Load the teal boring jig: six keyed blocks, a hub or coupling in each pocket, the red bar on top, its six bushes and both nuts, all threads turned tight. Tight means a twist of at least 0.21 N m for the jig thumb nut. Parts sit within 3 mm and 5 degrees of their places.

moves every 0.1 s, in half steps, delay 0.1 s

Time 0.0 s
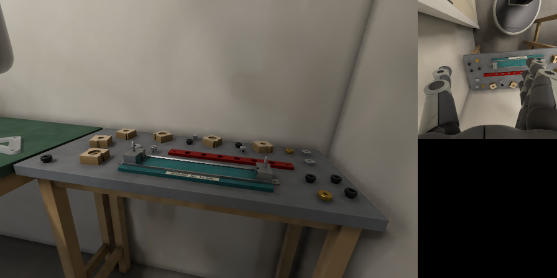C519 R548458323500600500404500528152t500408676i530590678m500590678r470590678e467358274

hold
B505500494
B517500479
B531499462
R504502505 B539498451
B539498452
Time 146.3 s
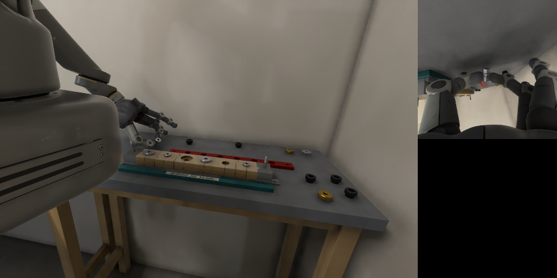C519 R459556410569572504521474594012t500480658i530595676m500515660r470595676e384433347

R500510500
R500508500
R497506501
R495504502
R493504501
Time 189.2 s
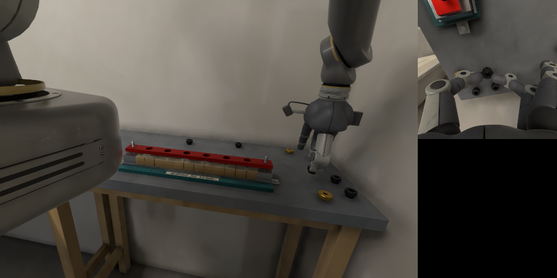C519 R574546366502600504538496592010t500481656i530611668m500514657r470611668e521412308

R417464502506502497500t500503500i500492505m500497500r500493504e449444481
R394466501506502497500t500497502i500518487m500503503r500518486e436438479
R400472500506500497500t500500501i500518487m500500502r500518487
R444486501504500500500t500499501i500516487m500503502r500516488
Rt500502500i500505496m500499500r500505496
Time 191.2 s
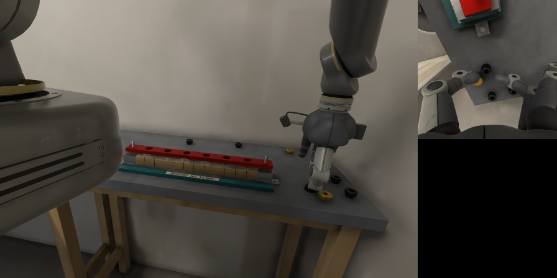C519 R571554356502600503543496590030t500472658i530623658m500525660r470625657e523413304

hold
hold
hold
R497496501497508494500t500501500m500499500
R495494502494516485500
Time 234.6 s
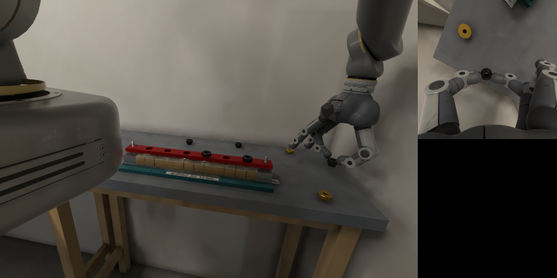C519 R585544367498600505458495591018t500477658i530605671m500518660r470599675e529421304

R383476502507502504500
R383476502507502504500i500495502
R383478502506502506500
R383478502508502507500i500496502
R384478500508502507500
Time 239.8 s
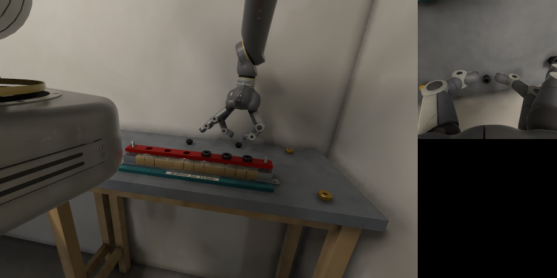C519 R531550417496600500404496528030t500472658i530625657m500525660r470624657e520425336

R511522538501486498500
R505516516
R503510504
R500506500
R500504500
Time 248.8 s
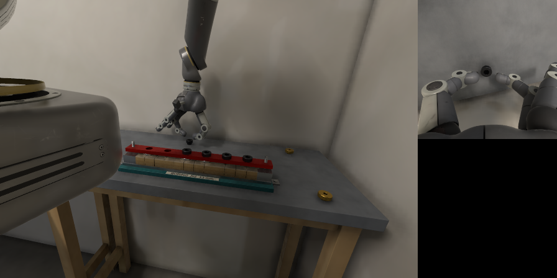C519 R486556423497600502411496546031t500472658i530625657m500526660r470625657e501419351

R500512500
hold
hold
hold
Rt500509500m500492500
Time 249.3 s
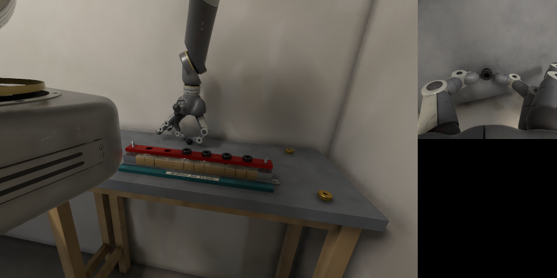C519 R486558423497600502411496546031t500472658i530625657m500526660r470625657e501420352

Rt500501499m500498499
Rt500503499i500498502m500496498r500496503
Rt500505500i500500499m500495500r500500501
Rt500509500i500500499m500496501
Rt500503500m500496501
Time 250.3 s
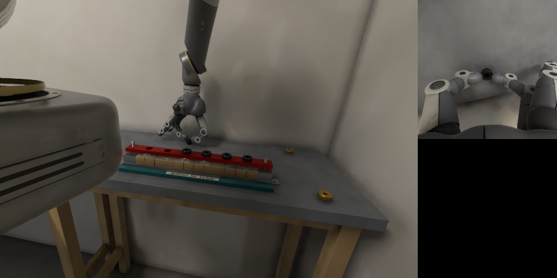C519 R486558423497600502411496546018t500478658i530617664m500519660r470619662e501420352

R500498500i500493505r500492506
R498490499r500492506
R499478497i500500499m500492496r500492505
R496468477502504501500i500501499r500492505
R491462450503510504500r500493504
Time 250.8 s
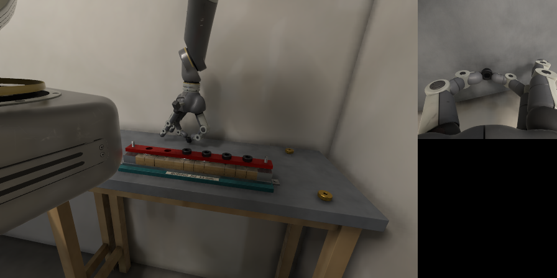C519 R485553421497600503412496547017t500478658i530604673m500518660r470607670e501416349

R486462422503516506500r500493504
R482462401504522509500
R479466388506526510500r500495502
R479468385506526510500
R478470390506524510500r500496501
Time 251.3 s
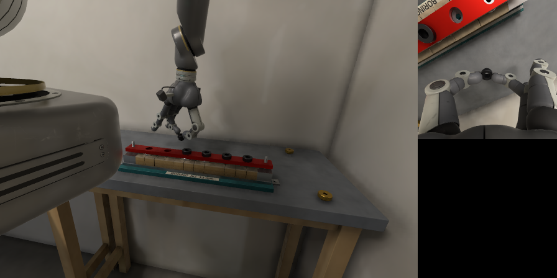C519 R480543394491599509424487564017t500478658i530603673m500518660r470598675e496398326

R481476398504522509500i500505497r500497501
R484486413503518506500
R487496436502510505500
R492504461501504503500
R497508485499502502500
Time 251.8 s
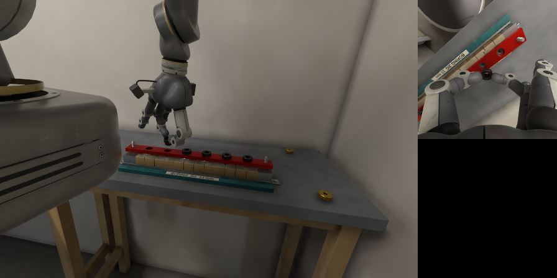C519 R476540374488598515434481573017t500478658i530607671m500518660r470595676e490390310

R499508497
R500506500
hold
R500500500
hold
hold
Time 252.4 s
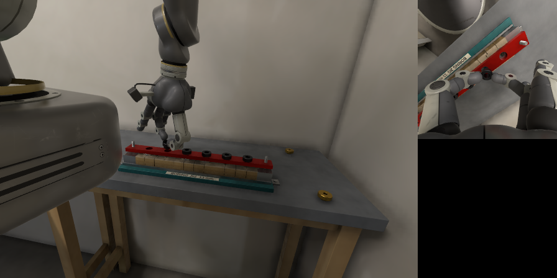C519 R476542373487598514435481573017t500478658i530608671m500518660r470595676e491390311

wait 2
R500504500
R503510499
R503510499
R500506500499500497500
R500504500497500496500
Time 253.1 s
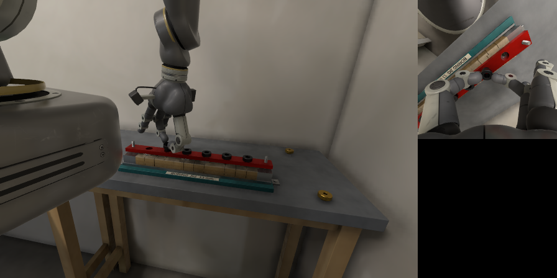C519 R477544373488598514434481573017t500478658i530608671m500518660r470595676e491391313

R500504500494500494500
R499504502488500489500
R496504503484500487500
R495504504488500489500
R498502504493500492500
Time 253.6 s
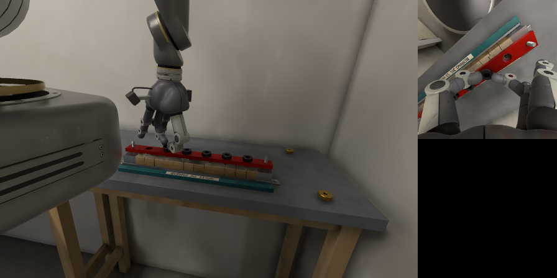C519 R476545373496600504433494574017t500478658i530608671m500518660r470595676e484390321

R500500500496500495500
hold
hold
hold
Rt500502499m500496498
R500502500t500499500m500499500
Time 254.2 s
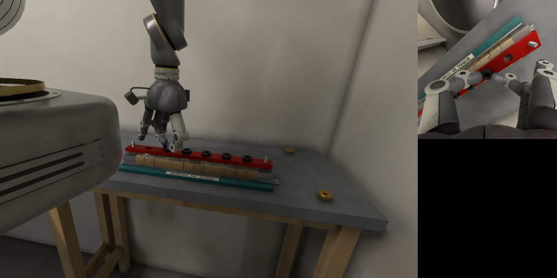C519 R476545373499600502433497574017t500478658i530608671m500518660r470595676e483390322

Rt500498500m500502500
R500496500t500497500m500503500
R500488500t500496500i500501499m500505500r500502499
R498480499t500496500i500508494m500506500r500514492
R494472499i500511492r500520489e492488473
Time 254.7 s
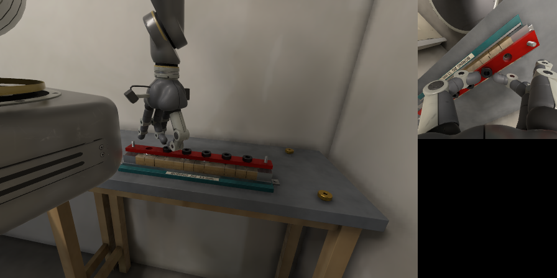C519 R476543373499600503433497574026t500474658i530607671m500523660r470599674e482389320

R482470499i500510492r500517489
R456480501i500506495r500513491
R428494502i500508493r500510492
R405506502i500508493
R393512500r500505496
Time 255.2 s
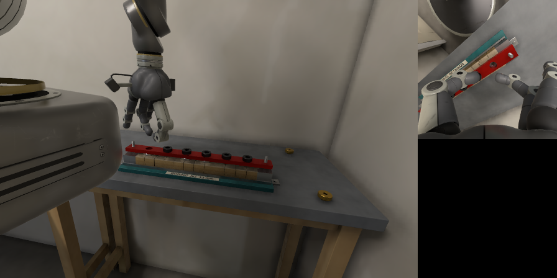C519 R461539373499600503433497574030t500472658i530621660m500525660r470622659e474387320

R391516499i500503497
R393516500501500503500
R393516500i500501499
R394518501
R393518500
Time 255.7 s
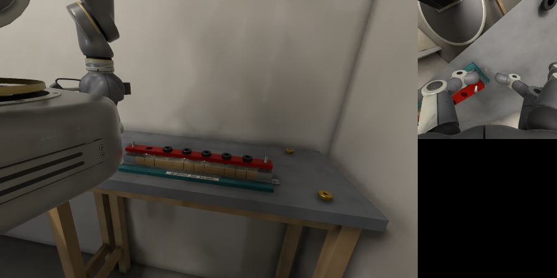C519 R431544373499600503434497575030t500472658i530624657m500526660r470625657e462389332

R388518500
R388516500
R389516498
R398518499
R411522499
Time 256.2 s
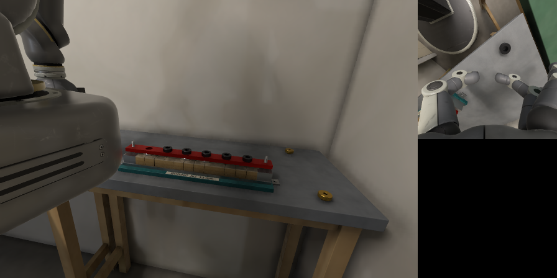C519 R400549373499600502434497575030t500472658i530624657m500526660r470625657e445395344

R436522501e460524531
R459522500502502501500e471520523
R479516500e482514513
R493510501e492506507
R499506502e498502504
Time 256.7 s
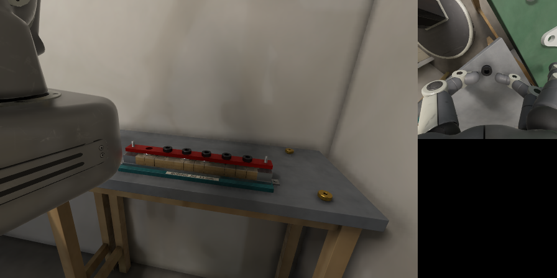C519 R390554373499600503434497575030t500472658i530624657m500526660r470625657e437400350

R502504501e499500502
hold
R501500498
hold
hold
R500508500
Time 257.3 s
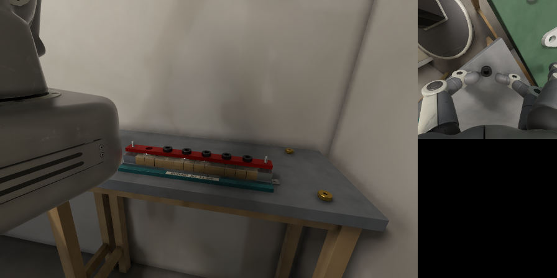C519 R390554373498600503434496575030t500472658i530624657m500526660r470625657e437400350

R501514498
R501516498
R500512500
R500506500
hold
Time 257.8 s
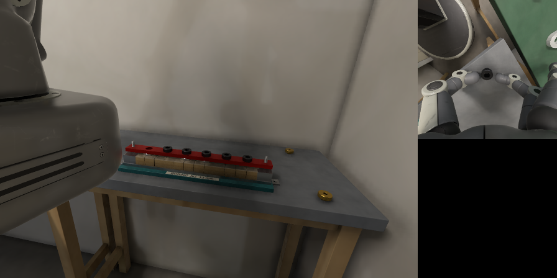C519 R390558373498600503434497575030t500472658i530624657m500526660r470625657e435402352

hold
hold
Rt500509500m500492500
Rt500501499m500498499
Rt500503499i500498502m500496498r500497503
Rt500503500i500501500m500495500r500501500
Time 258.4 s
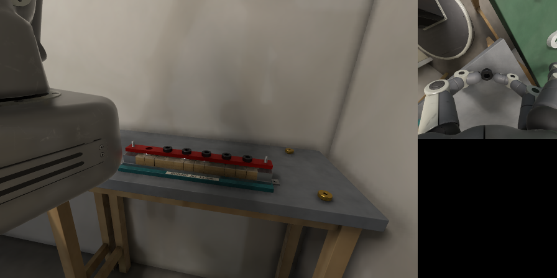C519 R390558372498600503434497575023t500476658i530624657m500522660r470625657e435402352

Rt500508500m500496501
Rt500504500m500496501r500501499
Rt500499499m500499499
Rt500500498i500498502m500495497r500499501
Rt500501498i500495505m500495497r500496503
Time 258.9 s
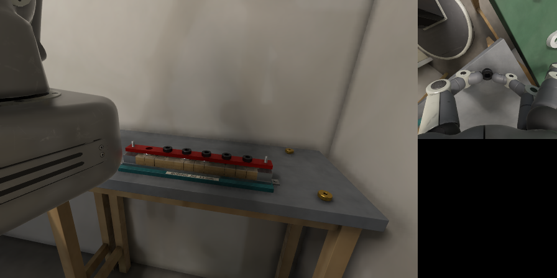C519 R390558372498600503434496575018t500478658i530625657m500519660r470624658e435402352

R500498500t500503499i500493506m500494498r500494505
R500488500t500504499i500492506m500494498r500493505
R500474500i500492506m500493497r500492506
R507464499t500506498i500492506m500492497r500492506
R516460500499498502500t500506497i500492505r500492505
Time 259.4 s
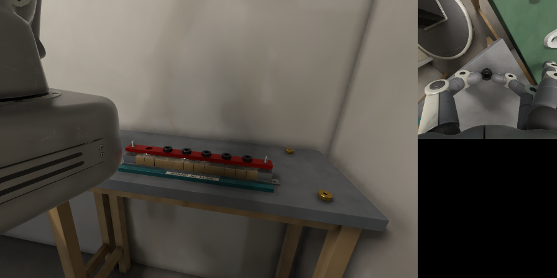C519 R390554373498600503434496575017t500477658i530614665m500518660r470614666e438399349

R540460502501498503500i500492505m500492496r500492505
R572466501503496504500i500492505r500492505
R598470501504494505500i500492505r500492505e558464445
R613474503504492505500i500493504r500493504e547464432
R613478503504492505500e538468432
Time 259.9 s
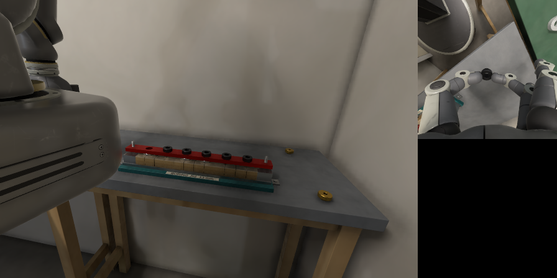C519 R408544373495600506431492572017t500478658i530602673m500518660r470602673e452390335

R604480502504492505500e534476439
R599480502505492503500i500498501r500498501e530480446
R595482502504494502500e526484453
R593482501503494504500e523488458
R592482503504492505500e519490462
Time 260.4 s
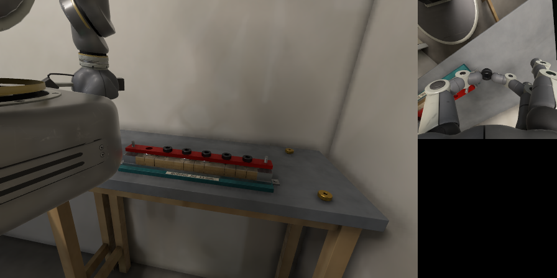C519 R436539374489599510427486567017t500478658i530598675m500518660r470598675e461384320

R592484503504492505500e515492469
R589486501504492502500e513496477
R579494502502494501500e519500490
R563506503502496501500e526506503
R536520501e529510518
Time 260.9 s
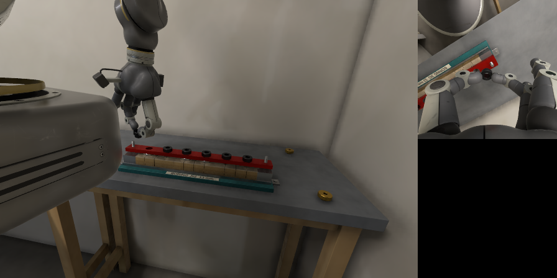C519 R460536375485598512424480562017t500478658i530598675m500518660r470598675e467384316

R514530499e527512526
R503524499
R500514500
R498506499
hold
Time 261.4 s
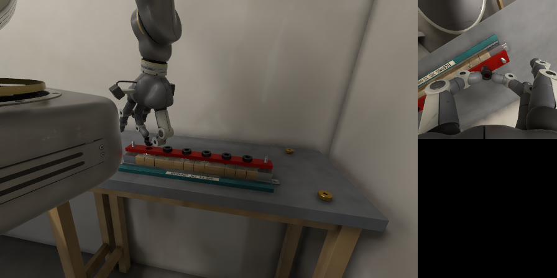C519 R463541375485598512424480562017t500478658i530598675m500518660r470598675e472386320

R500502500
hold
hold
hold
hold
R500504500499500497500
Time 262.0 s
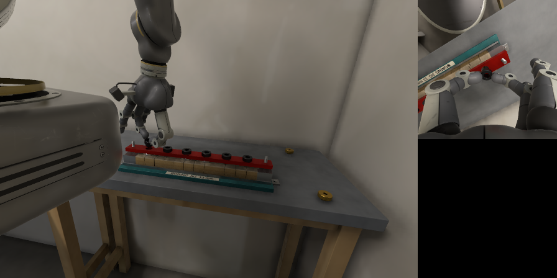C519 R463542375485598512424480562017t500478658i530598675m500518660r470598675e472386321

R500508500
R498508499498500499500
R501506498498502499500
R501504498497500496500
R500504500495500493500
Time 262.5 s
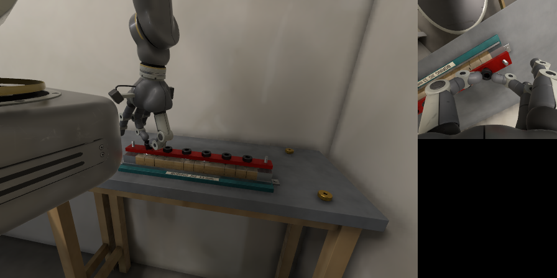C519 R463544375487598511424483562017t500478658i530598675m500518660r470598675e471387323

R499504502491500488500
R496504503488500484500e463504525
R496504503490500485500
R499502502491500491500
R499500502496500495500
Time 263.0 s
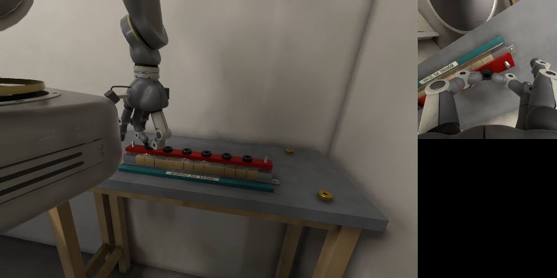C519 R463545375498600503422497563017t500478658i530598675m500518660r470598676e463388329

hold
hold
R500500500t500504498i500499500m500493496r500499500
R500502500t500502499m500497499
Rt500499500i500501500m500501500r500501500
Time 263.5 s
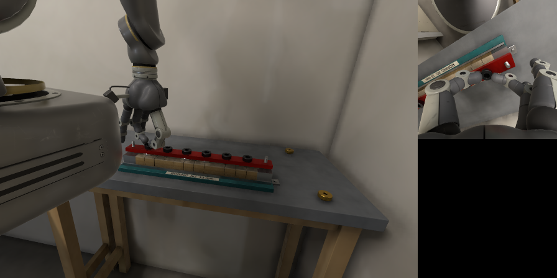C519 R463545375499600501422498563017t500478658i530597676m500518660r470596676e462388329

R500496500t500498500i500501500m500502500r500501500
R500486500t500496500m500504500
R500476500t500493500i500510494m500508500r500510494
R500460500i500515491m500507500r500515491
R504452497i500516490r500516490
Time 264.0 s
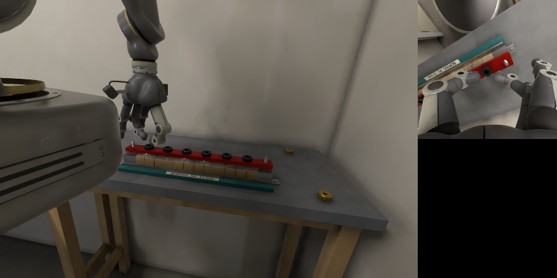C519 R463540375499600502422498563030t500472658i530606671m500525660r470606671e461386324

R524460493t500499500i500514490r500515489
R551478487499504502500i500511491r500512491
R581494481499508502500i500508493r500508493
R603504475500512500500r500505496
R615508470500516500500i500503497
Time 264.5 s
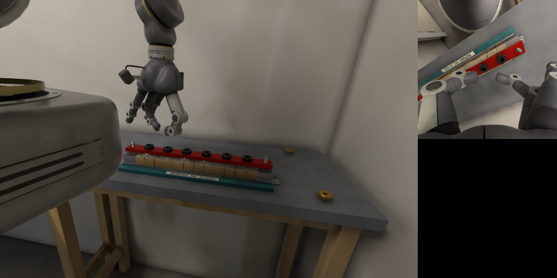C519 R480534371498600502426498567033t500471658i530623658m500527660r470623658e464384317

R618510469500518500500
R618512469500518500500i500501499
R615512470499518497500
R617512471499518497500
R617512471501518498500
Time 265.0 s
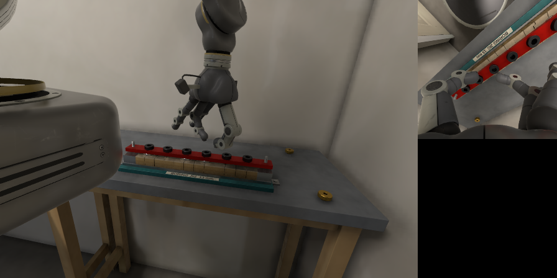C519 R512538363498600502439497579033t500471658i530625657m500527660r470625657e478387318

R618512469501518498500
R618512469500516500500
R617512471500516500500
R617512471501518498500
R618512469499518497500
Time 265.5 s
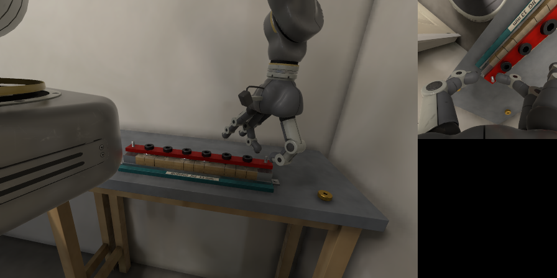C519 R545541355498600503453496588033t500471658i530625657m500527660r470625657e495395318

R615512470501516498500
R606514474501514498500
R593518476501512498500
R567526482
R540532490499502497500
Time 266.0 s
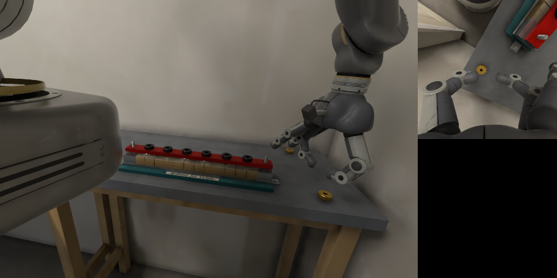C519 R572546348498600504463496593033t500471658i530625657m500527660r470625657e511406318

R515538497
R502540501
R500530500
R500516500500500500500
R497506501
